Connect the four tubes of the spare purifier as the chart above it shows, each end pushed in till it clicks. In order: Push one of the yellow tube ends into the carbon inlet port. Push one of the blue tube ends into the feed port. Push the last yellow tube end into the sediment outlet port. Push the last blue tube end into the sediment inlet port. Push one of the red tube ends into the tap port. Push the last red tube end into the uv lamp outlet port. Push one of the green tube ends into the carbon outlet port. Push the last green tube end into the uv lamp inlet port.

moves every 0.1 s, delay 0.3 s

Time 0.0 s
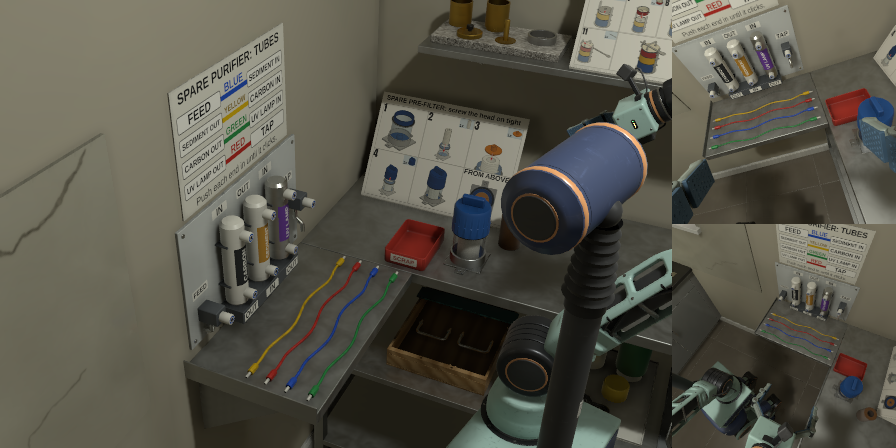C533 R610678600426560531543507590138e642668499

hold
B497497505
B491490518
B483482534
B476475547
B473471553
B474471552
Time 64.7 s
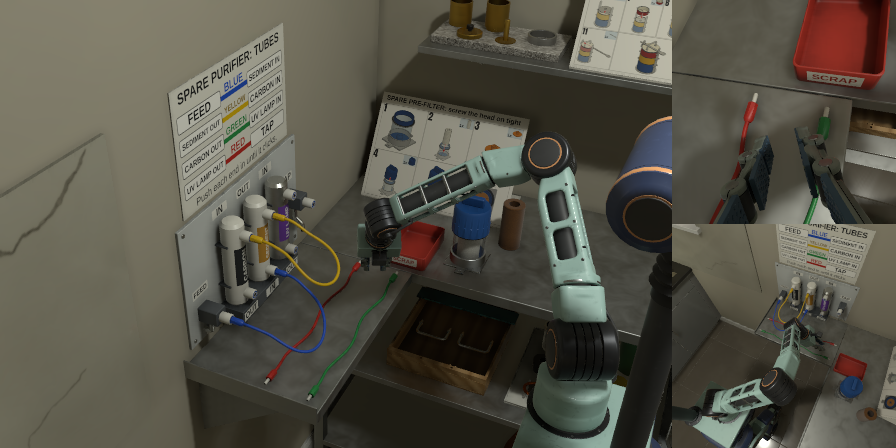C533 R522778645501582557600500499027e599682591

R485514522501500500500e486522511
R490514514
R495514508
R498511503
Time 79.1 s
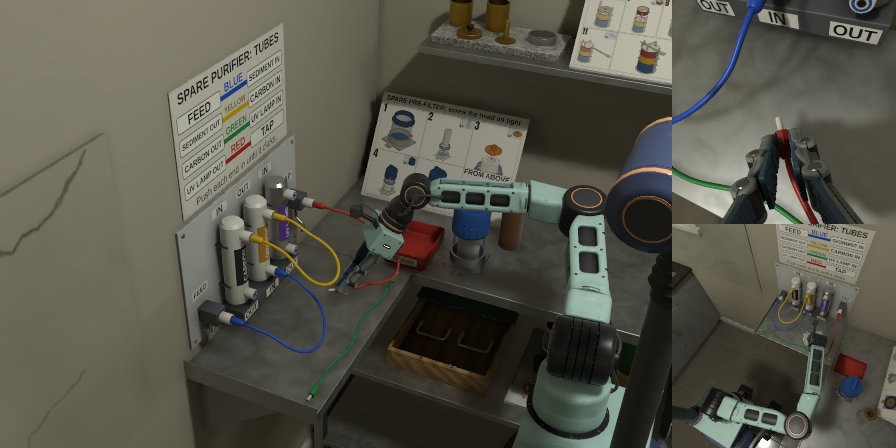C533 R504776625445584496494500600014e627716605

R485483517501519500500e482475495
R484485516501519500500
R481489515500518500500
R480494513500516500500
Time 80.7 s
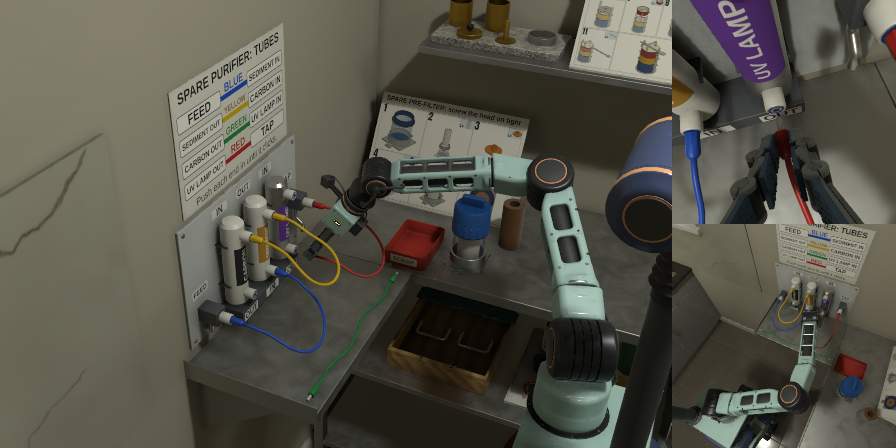C533 R486765640451583525545500589014e606700602

R495500503
hold
hold
R494501503
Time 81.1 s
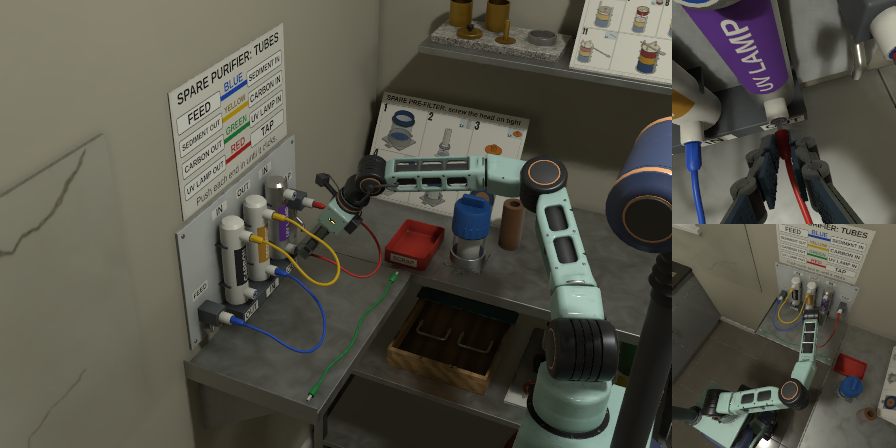C533 R484765641451584525545500589014e603700602

R490501505
R488501506
R487501506
hold
hold
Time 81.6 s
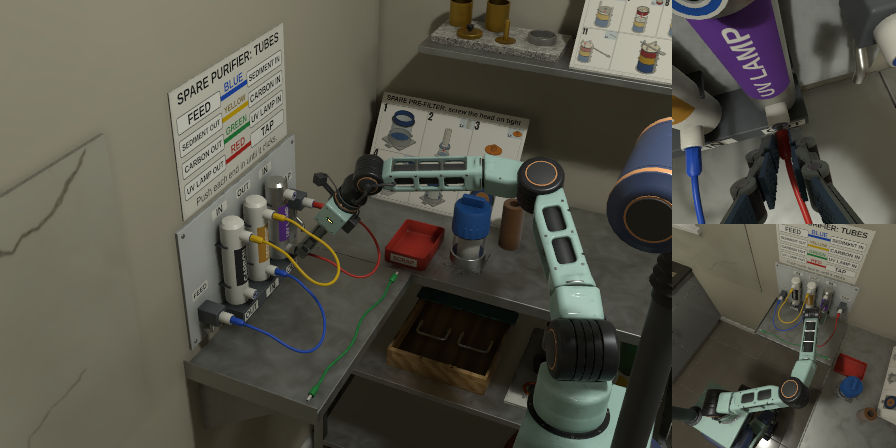C533 R483765642452584525545500589014e600701602

R497501501
R502501499
R503501498
hold
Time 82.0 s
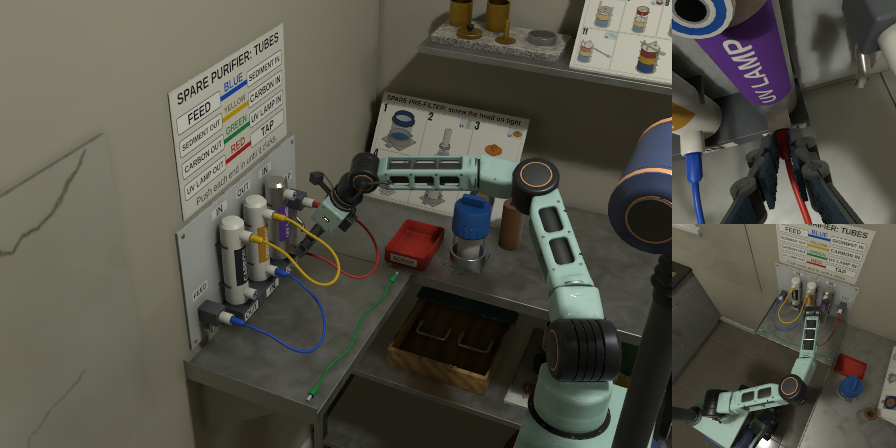C533 R482765642452584525545500589013e600701602

hold
R502500499499500499513
hold
hold
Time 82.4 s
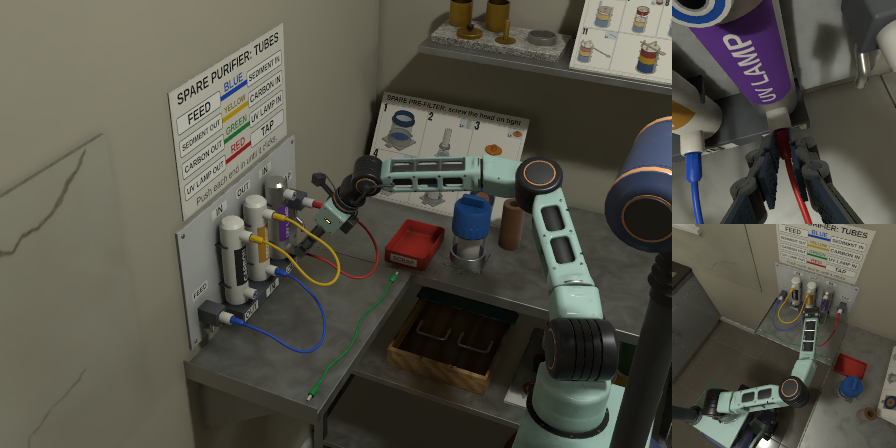C533 R482765642450583526545499589014e601701602

hold
R500499499
R502496498
R506492497
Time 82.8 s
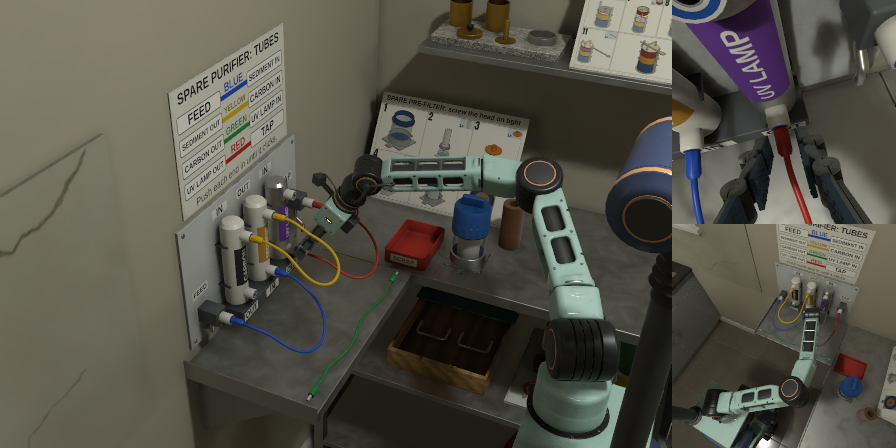C533 R483765642451584525545500589027e601701602

R513486493500499500500
R519482488500497500500
R525484480500493500500e531493496
R530489473500490500500e538498496
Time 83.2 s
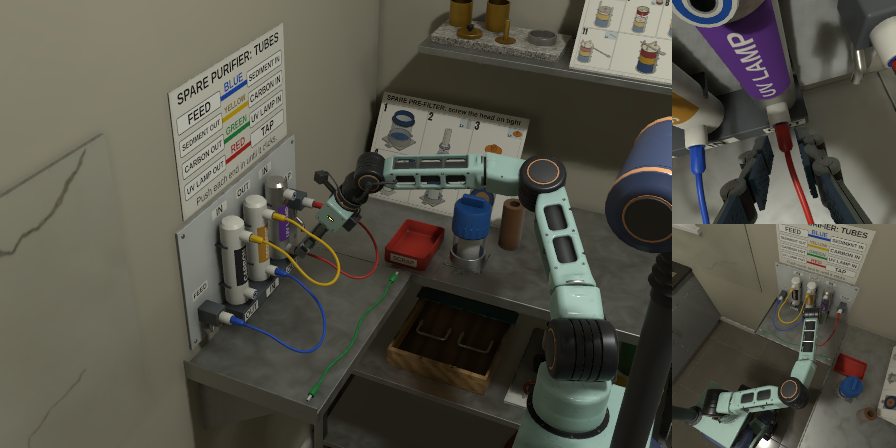C533 R485762640451584525545500589027e605698601

R534493467500486500500e543503496
R536496462500483500500
R534499460499482500500
R530503459499483499500
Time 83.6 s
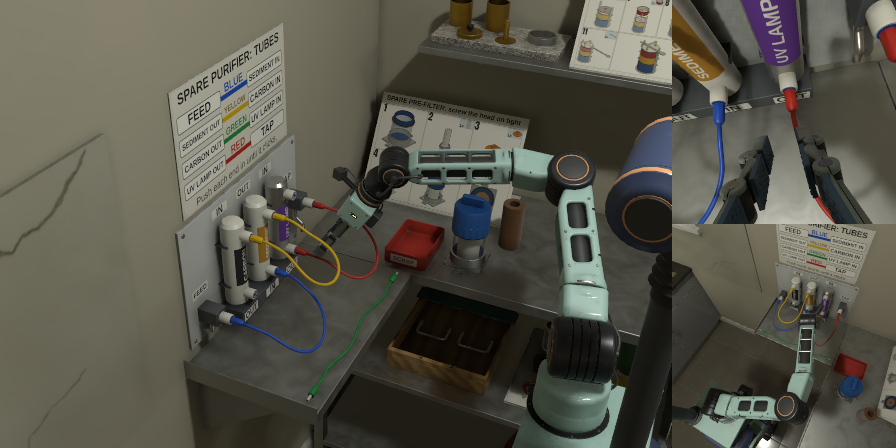C533 R498756629448583518532499595027e620696599

R521508456499484499500
R513513452499484499500
R506518450499484499500
R502520450499485500500e502517506
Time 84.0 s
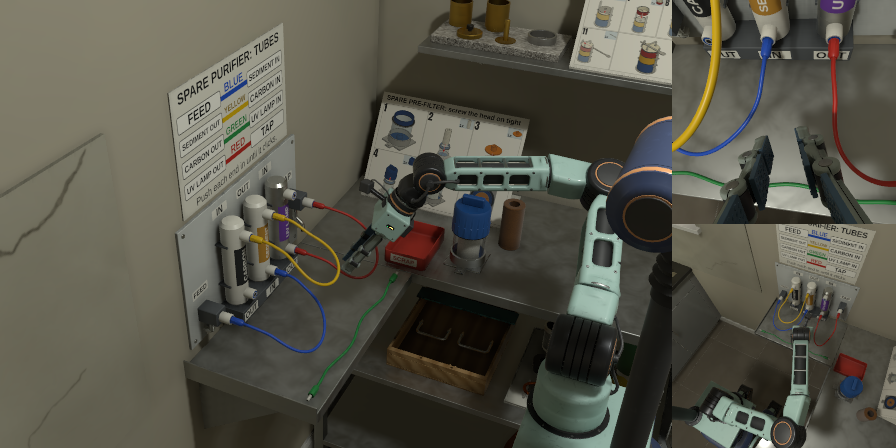C533 R510757611445583505508499600027e636700596

R501520451499485500500
R500519452499485499500
R496516457499484499500
R492513464499484500500
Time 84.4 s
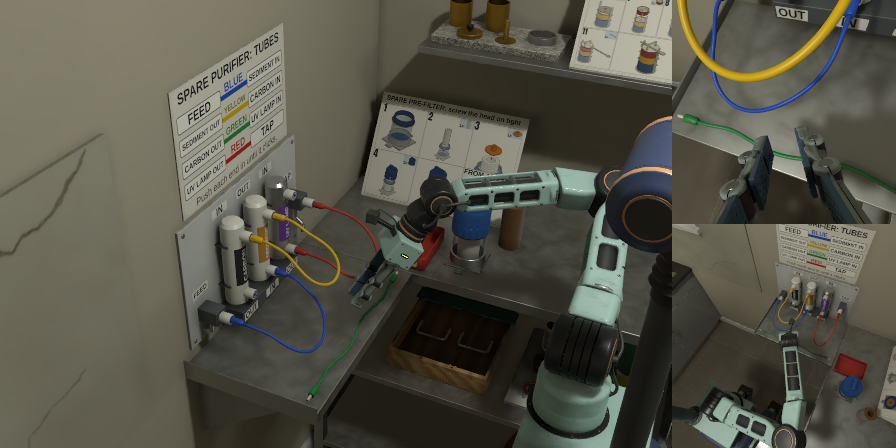C533 R512765590445583493485499599027e638705598

R487509472499483500500
R483505478499482500500
R481503483500482500500
R482503485500484500500
